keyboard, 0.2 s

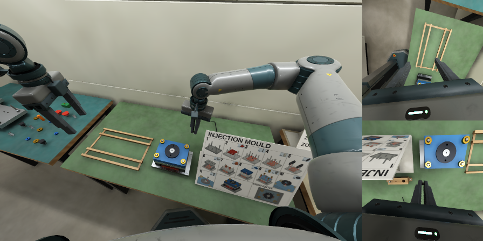R 68 494 377, 0 100 0, -92 0 40, 8. L -396 341 305, 0 100 0, -14 0 99, 84. Base. Camera 1539, 0 74 67, 100 0 0

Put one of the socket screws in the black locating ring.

R> a14 s6 q14 x8
